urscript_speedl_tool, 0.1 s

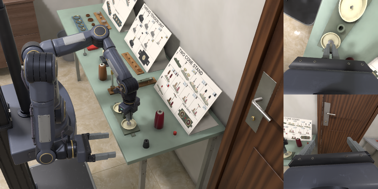R -88 941 752, 96 11 26, 28 -24 -93, 110. L -23 1232 1164, 0 100 0, 68 0 73, 7. Base. Camera 1302, 2 67 74, 100 -4 0

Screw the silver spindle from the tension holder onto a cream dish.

speedl(in_tool([-0.001, 0.001, 0.005, 0.00, 0.00, 0.00]), a=5) # right
rq_move(0) # right
speedl(in_tool([0.000, 0.000, 0.000, 0.00, 0.00, 0.00]), a=5) # left
rq_move(176) # left
set_base([0.000, 0.000, 0.00])
